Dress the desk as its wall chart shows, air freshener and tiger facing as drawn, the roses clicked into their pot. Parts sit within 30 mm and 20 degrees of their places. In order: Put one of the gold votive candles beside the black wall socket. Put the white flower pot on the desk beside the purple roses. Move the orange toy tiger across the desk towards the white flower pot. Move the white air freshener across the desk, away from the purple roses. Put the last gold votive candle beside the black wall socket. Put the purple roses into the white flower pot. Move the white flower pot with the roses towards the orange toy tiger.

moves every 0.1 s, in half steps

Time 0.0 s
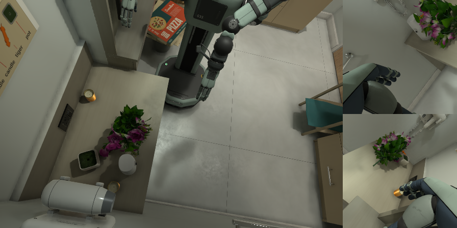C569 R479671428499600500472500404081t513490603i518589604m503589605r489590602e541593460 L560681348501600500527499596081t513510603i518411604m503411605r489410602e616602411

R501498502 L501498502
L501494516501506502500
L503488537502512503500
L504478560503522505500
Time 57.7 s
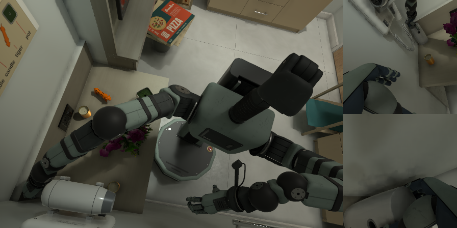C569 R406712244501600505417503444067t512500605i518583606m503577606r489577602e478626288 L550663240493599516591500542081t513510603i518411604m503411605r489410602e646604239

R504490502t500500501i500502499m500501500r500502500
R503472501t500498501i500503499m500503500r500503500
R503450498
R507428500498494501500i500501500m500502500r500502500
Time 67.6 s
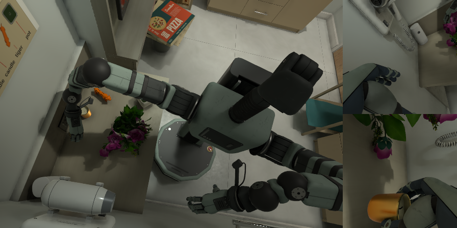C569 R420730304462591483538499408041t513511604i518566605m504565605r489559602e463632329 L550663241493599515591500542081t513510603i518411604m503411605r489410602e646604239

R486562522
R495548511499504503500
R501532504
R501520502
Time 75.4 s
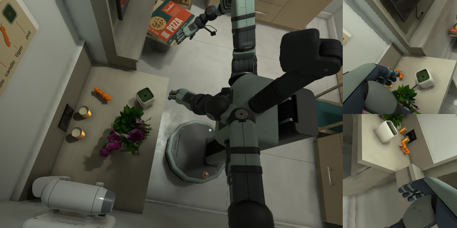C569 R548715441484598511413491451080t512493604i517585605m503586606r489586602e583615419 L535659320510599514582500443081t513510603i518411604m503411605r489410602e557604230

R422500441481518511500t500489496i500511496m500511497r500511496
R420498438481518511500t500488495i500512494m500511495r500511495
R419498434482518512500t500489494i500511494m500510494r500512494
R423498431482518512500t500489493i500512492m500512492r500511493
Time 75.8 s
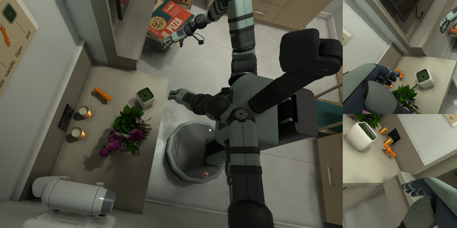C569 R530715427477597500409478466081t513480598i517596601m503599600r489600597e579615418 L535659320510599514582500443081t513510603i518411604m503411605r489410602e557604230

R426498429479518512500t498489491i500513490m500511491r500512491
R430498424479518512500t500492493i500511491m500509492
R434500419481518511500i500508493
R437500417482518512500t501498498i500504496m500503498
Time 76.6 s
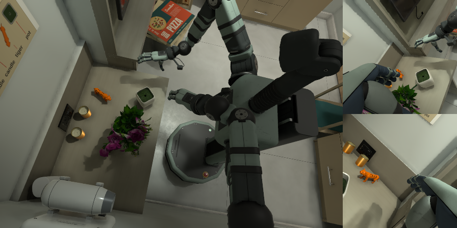C569 R502715390458588480410457502081t512470590i517609591m503610591r489610589e564622414 L535659320510599514582500443081t513510603i518411604m503411605r489410602e557604230

R463500402481518511500
R468500401482518512500
R475500399482518512500
R483502396481518511500e438544450
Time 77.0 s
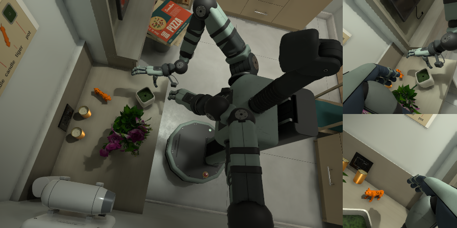C569 R495715368448581474415452520081t512470590i517609591m503610591r489610589e552629407 L535659320510599514582500443081t513510603i518411604m503411605r489410602e557604230

R492500395479518512500e432550430
R502500398480518513500e422544391
R515502408482518509500e440524364
R523502415484516508500e463516380
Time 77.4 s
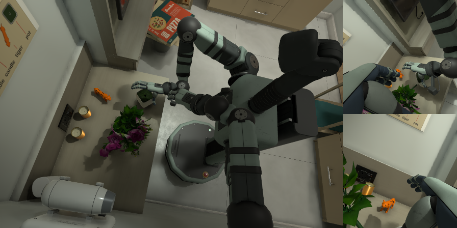C569 R496715346438573470422450538081t513470590i517609591m503610591r489610589e538637385 L535659320510599514582500443081t513510603i518411604m503411605r489410602e557604230

R525500430487514509500e477522415
R522500447490510507500
R516502470493506504500
R506500491
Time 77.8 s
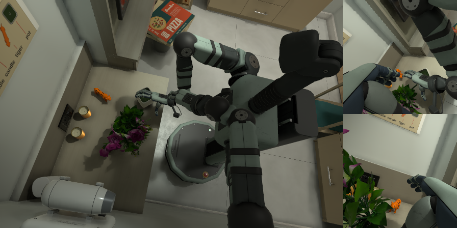C569 R499716336433568469427450547081t513470590i517609591m503610591r489610589e534641371 L535659320510599514582500443081t513510603i518411604m503411605r489410602e557604230

hold
hold
hold
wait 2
R502500503
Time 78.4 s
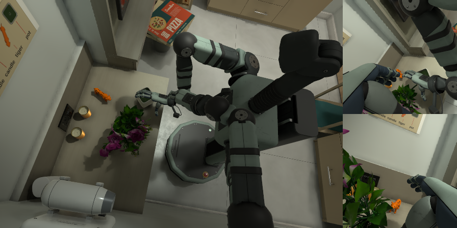C569 R499716336433568469427449547081t513470590i517609591m503610591r489610589e534641370 L535659320510599514582500443081t513510603i518411604m503411605r489410602e557604230

hold
R502500503
hold
hold
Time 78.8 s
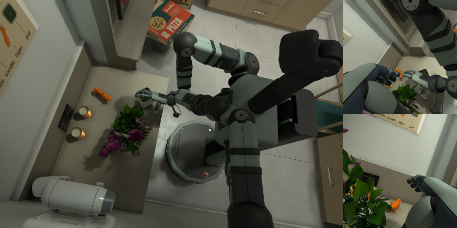C569 R499716337433568469427449546081t513470590i517609591m503610591r489610589e534641370 L535659320510599514582500443081t513510603i518411604m503411605r489410602e557604230

R489510495
R476524489
R467536486502500499500
R462540482
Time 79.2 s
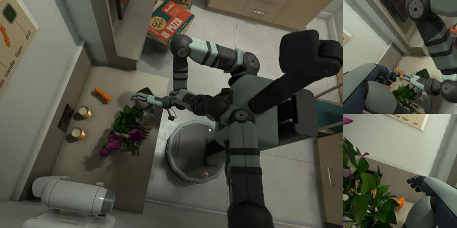C569 R493722334434568470427450546081t513470590i517609591m503610591r489610589e532649375 L535659319510599514582500443081t513510603i518411604m503411605r489410602e557604230

R459540482
R462538482500498500500
R467534486
R474526491
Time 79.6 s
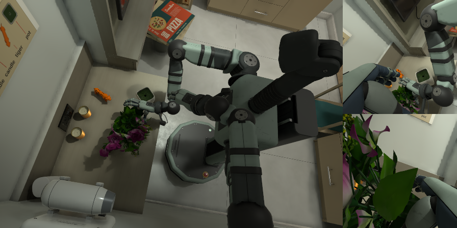C569 R485730330434569470426450546081t513470590i517609591m503610591r489610589e532666383 L535659320510599514582500443081t513510603i518411604m503411605r489410602e557604230

R488514496
R499504498
hold
hold
hold
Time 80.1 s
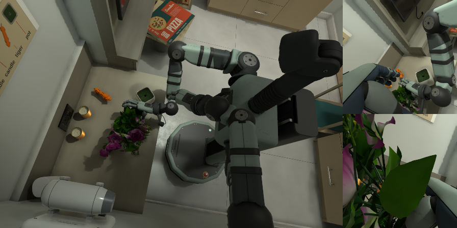C569 R484731330434569469426450545081t513470590i517609591m503610591r489610589e533670385 L535659320510599514582500443081t513510603i518411604m503411605r489410602e557604230

hold
hold
hold
R504498499
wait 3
Rt500503503i500495504m500497503r500497503
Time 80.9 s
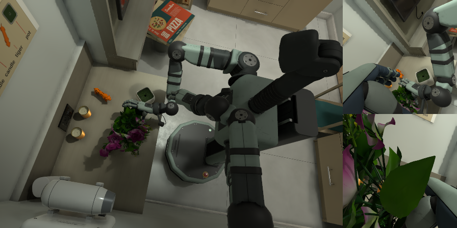C569 R484731330434569469426450545081t512470590i517609591m503610591r489610589e533669384 L535659320510599514582500443081t513510603i518411604m503411605r489410602e557604230

Rt500505504i500494505m500495504r500495504
Ri500494505m500495504
Ri500493504m500495504r500495504
Ri500493505m500495504r500495504
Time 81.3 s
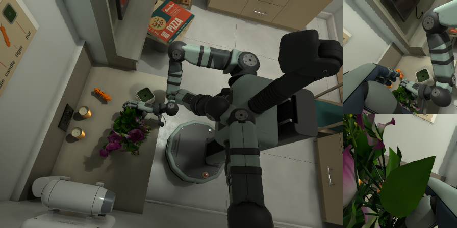C569 R484731330434569469426450545081t513475594i517601597m503604596r489604593e533669384 L535659320510599514582500443081t513510603i518411604m503411605r489410602e557604230

Rt500501501i500493504m500495504r500495504
Rt500502501m500495503r500495504
Rt500503502i501493504m500494504r500494503
Rt500504503i501496503m500496502r500494503
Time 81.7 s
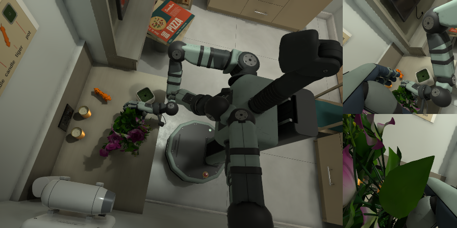C569 R484731330434569469426450545081t513478596i518594601m503599601r489597598e533669384 L535659320510599514582500443081t513510603i518411604m503411605r489410602e557604230

Rt500505504i500496503m500500499r500494503
Ri500498501m500501499
Rt500504502m500502499r500496502
Rt500504502r501496502
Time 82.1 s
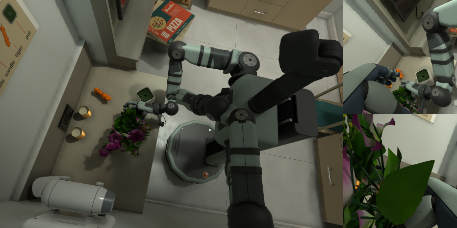C569 R484731330434569469427450546081t513483600i518592603m503599600r489592601e533669384 L535659320510599514582500443081t513510603i518411604m503411605r489410602e557604230

Rt500505503r501496502
hold
Rt500506503r500501500
Rt500508502i500496501m500498500r500499500
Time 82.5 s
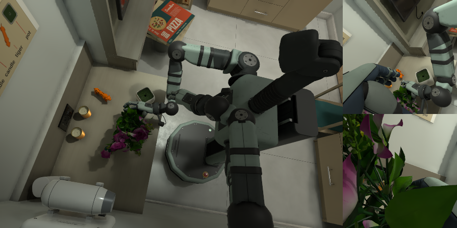C569 R484731330434569469426450545081t513487602i518590604m503599600r489591602e533669384 L535659320510599514582500443081t513510603i518411604m503411605r489410602e557604230

Rt500519504i499489503m500494501r500497501
Rt500529503i499482504m500491502r501494501
Rt500531502i499483503m500492502r501492502
Rt500531503m500494502
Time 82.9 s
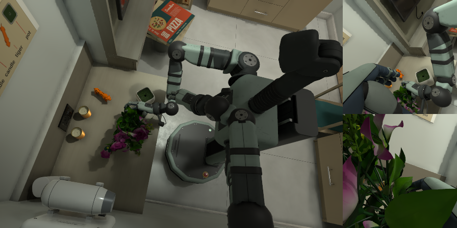C569 R484731330434569469426450545081t513492604i519581607m503593601r489587603e533669384 L535659320510599514582500443081t513510603i518411604m503411605r489410602e557604230

Rt500531502i499490501r501493501
Rr502496501
Ri498491501
hold
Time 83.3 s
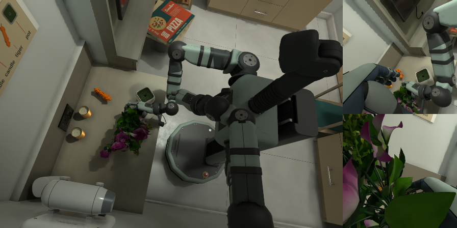C569 R484731330434569469426450545078t512495605i519580607m503592602r489586603e533669385 L535659320510599514582500443081t513510603i518411604m503411605r489410602e557604230

Ri497491501m500496501r502494501
hold
hold
hold
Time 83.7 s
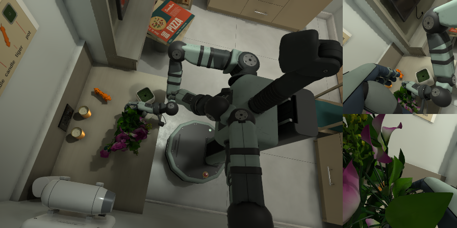C569 R484731330434569469426450545075t512497605i519578607m503590602r488585603e533669385 L535659320510599514582500443081t513510603i518411604m503411605r489410602e557604230

Rt502530501i497488500m500492502r502494501
hold
hold
hold
hold
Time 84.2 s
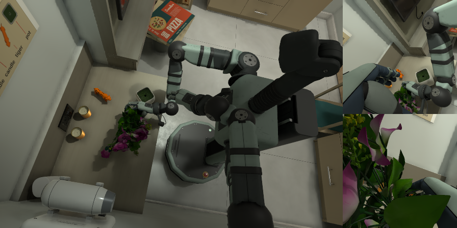C569 R484731330434569469426450545072t512497605i519576608m503588603r488584603e533669385 L535659320510599514582500443081t513510603i518411604m503411605r489410602e557604230

R503492501t503530501i497492500m500496501r503494501
R503476501
R503458501
R501448502
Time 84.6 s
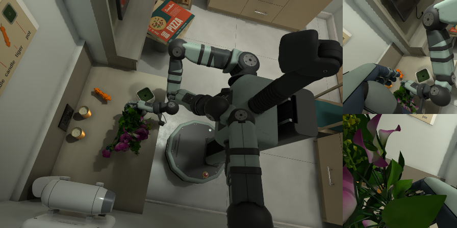C569 R484727330434569470426450545071t511498605i518575608m503588604r488585603e533667387 L535659320510599514582500443081t513510603i518411604m503411605r489410602e557604230

R503446501
R503448501
R503462501
Rt504529501i498493500m499495501r504492501
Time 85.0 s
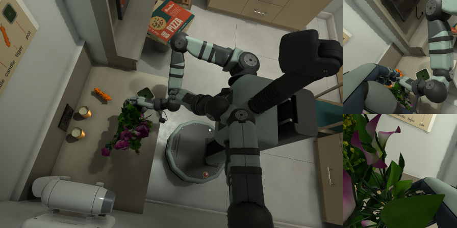C569 R484717330434569470426450545071t511498606i518575608m504588604r488585603e535665393 L535659320510599514582500443081t513510603i518411604m503411605r489410602e557604230

R502496499
hold
R503498501
R502498503497498499500
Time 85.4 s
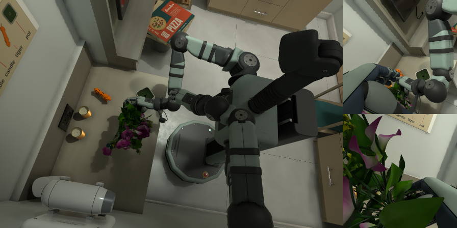C569 R484716330434569470426450545071t512497605i518574608m504588604r489585603e535665393 L535659320510599514582500443081t513510603i518411604m503411605r489410602e557604230

R498494508496498498500
R497492507491496494500
R493488512490492492500i498495500
R488484522488492493500 L504508502498502501500
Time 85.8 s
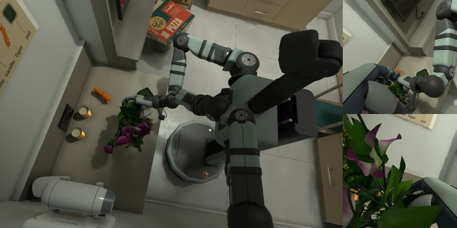C569 R483715331439570464423455545073t512497605i518575608m504590604r489580604e542678404 L535659319510598514582500443081t513510603i518411604m503411605r489410602e557604230

R486484529489494495500i498494500m498492501r502498500 L504524502494504502500e477502513
R487484528491494494500 L504534502491504501500e467506519
R485482524487492492500e567584518 L502546503488506501500e467504527
R483482528486490490500e553564508 L502560503487510502500
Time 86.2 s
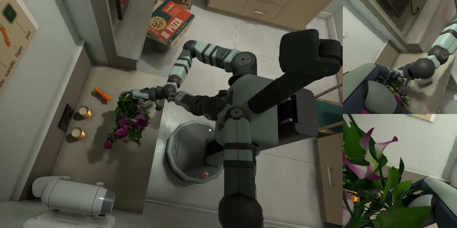C569 R479712336445571455418464544072t512498606i517575608m503590604r489579604e557699413 L535666320510599508580497440081t513510603i518411604m503411605r489410602e552605234

R483482533486490490500e533536502 L504572502482512502500
R487482535483490489500i499493500m499491501r502498500e514508507 L504586502479512502500
R487480535481488486500e501482516 L504596502478514503500
R489478534481486486500e497466524 L504600499476516504500
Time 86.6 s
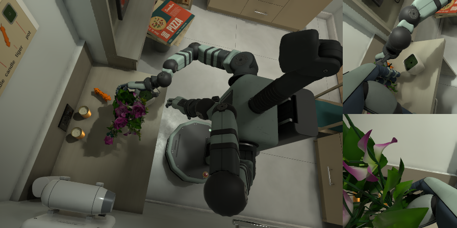C569 R476709343456569443412477541071t513499606i517575608m503590604r489578604e562702415 L536685320508599492574488433081t513510603i518411604m503411605r489410602e544605246

R491480533481488486500e498458530 L504598495476514504500e468508582
R494482531479488487500e502456532 L503592493478512503500e470514580
R497480528481488489500e508458530 L504584492482512502500e465522574
R501482526481488489500e512462528 L502568492485512503500
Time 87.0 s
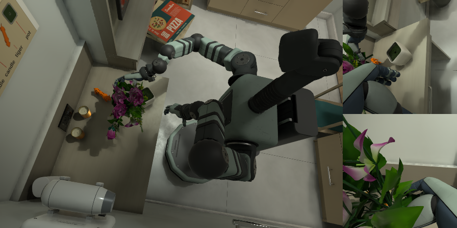C569 R475705350468563429407491535069t513500606i517574608m503589604r489578604e563693422 L536705319505597475567478429081t513510603i518411604m503411605r489410602e537608264

R502486525479486490500t501526500i499494500r502500500e515470526 L502550492488508501500
R506488523479486490500e516474523 L504524495
R508488523480486492500e517474522 L503506498498500501500
R513490520480486492500i499494499r503501500e519476521
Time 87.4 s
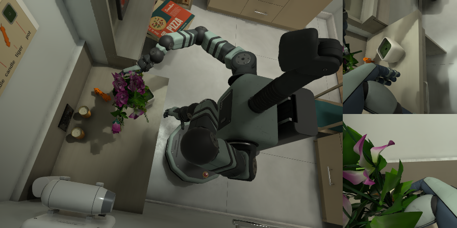C569 R476702355480553418403503525070t513499606i518574608m503590604r489578604e566687427 L536712318503595469564474428081t513510603i518411604m503411605r489410602e534611270

R518492519478486493500e519484518
R519494518478486493500
R523496516479486494500t500524500i499495500m499486502r503496500
R526498514479486494500e523496513
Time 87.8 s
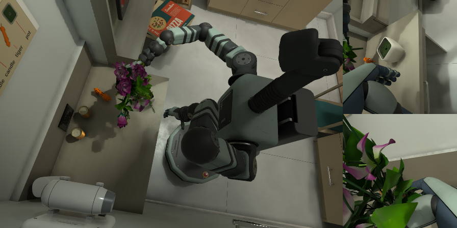C569 R480701359492540409402512514068t514503606i517573607m503594602r489579604e571685431 L536712318503595469564474428081t513510603i518411604m503411605r489410602e534611270

R531500510479486494500e523494513
R534502508481486496500t498523500m500483502r502505500
R538504506482486498500
R538504503481486501500
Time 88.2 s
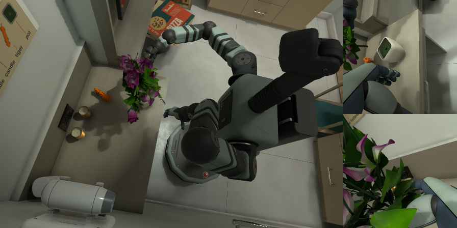C569 R488701361503526404401516501070t513501606i517573607m503594602r489576604e577684434 L536712318503595469564474428081t513510603i518411604m503411605r489410602e534611270

R540506502483486499500r502503499
R539506501484488498500
R535508498486488500500
R526514495488490501500r502506499
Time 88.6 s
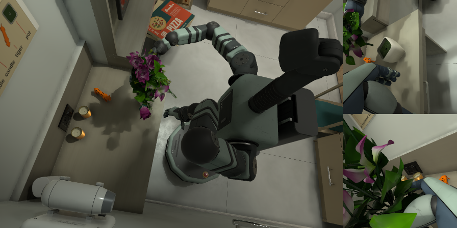C569 R496702362513514402402516490070t513501606i517573607m503594602r489576603e582686435 L536712318503595469564474428081t513510603i518411604m503411605r489410602e534611270

R514522496493494500500
R504524495
R498518494
R498508494
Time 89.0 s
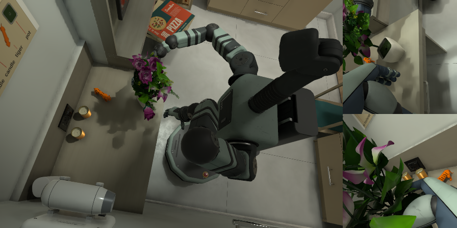C569 R497707361515511402402515487070t512501606i517573607m503594602r489577603e582688434 L536712318503595469564474428081t513510603i518411604m503411605r489410602e534611270

hold
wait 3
Rt499524500i499495500m500483503r502505500
R502498496 L500498500
R501498494
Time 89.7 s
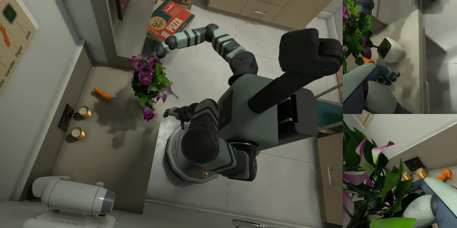C569 R497707361515511402402515487071t512501606i517573607m503594602r489578604e582689434 L536711318503595469564474428081t513510603i518411604m503411605r489410602e534611270

Rt499525500i499494500m500481503r502498500
hold
R502498499
Rr502500500
R503500498499498498500r502502500
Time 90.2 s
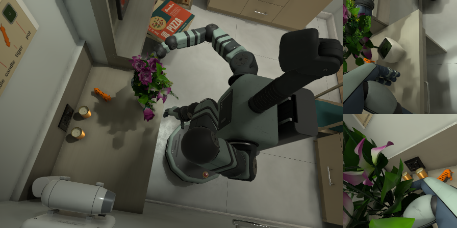C569 R497707361515511402402515486070t512500606i517572607m503594603r489577604e581689434 L536711318503595469564474428081t513510603i518411604m503411605r489410602e534611270

R503504498499494498500
R506504498499494498500
R506504498499494498500t500525500m499482503r502499500
R506504498499494498500
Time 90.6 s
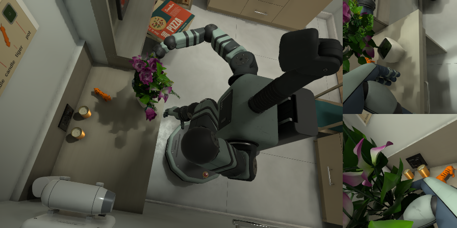C569 R498709361520510402403517482070t512500606i517572607m503594603r489577604e581689434 L536711318503595469564474428081t513510603i518411604m503411605r489410602e534611270

R505504497499494498500
R505504497499494498500
R506506498499494498500
R506506498498494497500
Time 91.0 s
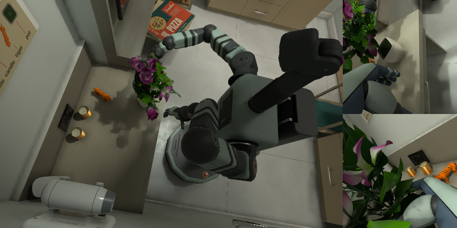C569 R499710361524508403404518477070t512500606i517572607m503593603r489577604e579689433 L536711318503595469564474428081t513510603i518411604m503411605r489410602e534611270

R506506498498494497500
R506504498497492499500
R504504499497494499500
R503504498499494498500
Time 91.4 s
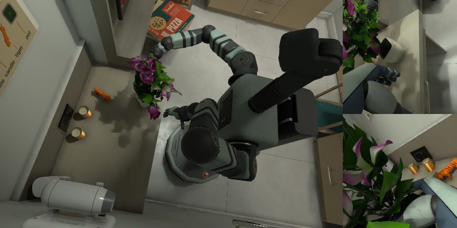C569 R500712361529506405406519472070t512500606i517572607m503593603r489576604e578689432 L536711318503595469564474428081t513510603i518411604m503411605r489410602e534611270

R505502497
R503500498500498500500
hold
Rm500481503r502501500
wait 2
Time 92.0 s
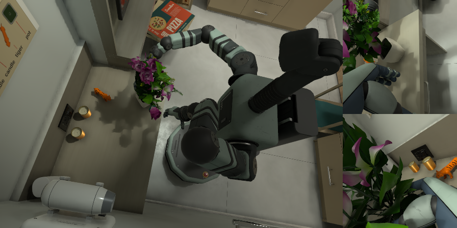C569 R500712361531506405406519471070t512500606i517572607m503593603r489576604e577689432 L536711318503595469564474428081t513510603i518411604m503411605r489410602e534611270

R498498497
R496498498
R496500498
R498500497
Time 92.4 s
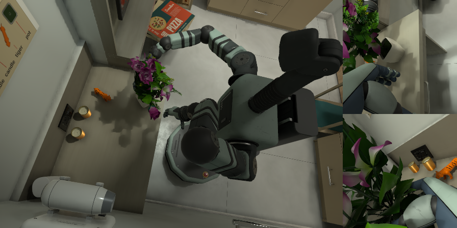C569 R499712361531506405406519471069t512501606i518572607m503593603r489576604e576689432 L536711318503595469564474428081t513510603i518411604m503411605r489410602e534611270

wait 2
R502498499
hold
R503500498
R503502498
R502504499
